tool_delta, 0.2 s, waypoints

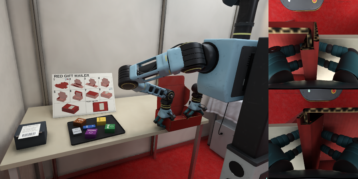R 419 484 954, -4 100 -3, -91 -4 -40, 33, tips 19 -27 113, 19 22 109, -19 23 110, -19 -25 113. L 207 496 860, 3 100 2, -92 3 -39, 4, tips 19 10 106, 19 -10 105, -19 -9 105, -19 10 104. Base. Camera 1273, 1 28 96, 100 -4 0

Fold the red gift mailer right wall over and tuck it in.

R500494506499500501486t500508494i500492496m500492495r500508493 L500501506501500501496t500496498i500506496m500507496r500493497 B499500500
